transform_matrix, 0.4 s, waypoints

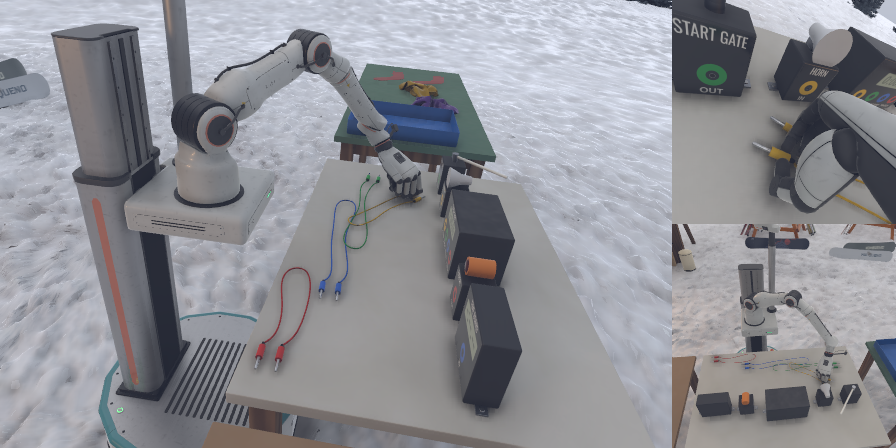R 585 506 -2, 11 13 -99, 81 -59 1, 0, tips 24 51 155, 26 82 157, 9 61 105, -14 57 94, -30 56 85. Base. Camera 459 -956 716, -6 86 -51, 99 12 8
matrix: 0.578 0.809 0.106 0.585 0.798 -0.587 0.134 0.506 0.171 0.007 -0.985 -0.002; gripper: 0.000; thumb: 0.024 0.051 0.155; index: 0.026 0.082 0.157; middle: 0.009 0.061 0.105; ring: -0.014 0.057 0.094; little: -0.030 0.056 0.085
base: 0.000 0.000 0.000

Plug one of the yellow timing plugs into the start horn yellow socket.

matrix: 0.578 0.809 0.105 0.585 0.798 -0.588 0.133 0.506 0.170 0.006 -0.985 -0.006; thumb: 0.025 0.061 0.150; index: 0.028 0.072 0.151; middle: 0.009 0.061 0.098; ring: -0.014 0.057 0.088; little: -0.029 0.057 0.079
